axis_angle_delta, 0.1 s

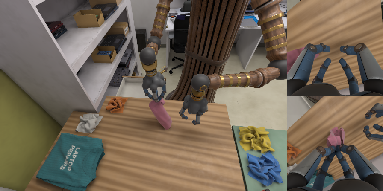R 623 118 1025, 0 15 -99, 68 72 11, 5, tips 0 -10 180, 14 0 180, 0 14 179, -10 -1 177. L 527 317 929, 0 0 -100, -82 57 0, 50, tips 0 35 179, 35 0 179, 0 -34 179, -35 0 179. Base. Camera 1010 542 1699, -38 -55 -74, -74 66 -11

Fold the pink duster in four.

right position: -1.1 -1.3 1.3; rotation: 0.55 0.14 -0.82 3.7; gripper: 0.0; thumb: 0.0 1.9 -1.1; index: -2.5 0.0 -1.6; middle: 0.0 -2.4 -1.5; ring: 1.9 0.1 -1.3
left position: 0.0 0.0 0.0; gripper: 5.0; thumb: 0.0 0.0 0.0; index: 0.0 0.0 0.0; middle: 0.0 0.0 0.0; ring: 0.0 0.0 0.0
base: 0.0 0.0 0.0
